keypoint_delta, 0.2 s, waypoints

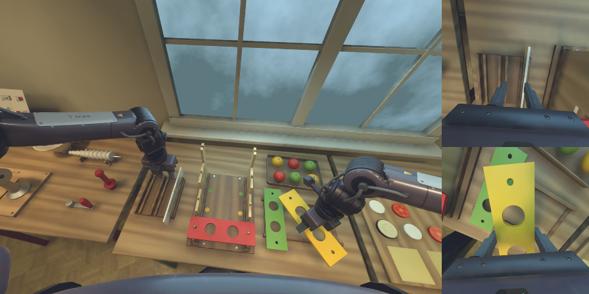R 296 608 174, 0 100 0, 89 0 45, 73. L -219 606 355, 0 100 0, 99 0 -13, 36. Base. Head 0 50. Camera 727, 0 77 64, 100 0 0

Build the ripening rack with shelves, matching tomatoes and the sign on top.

R456482493518500489482500509 B500500500 E500500
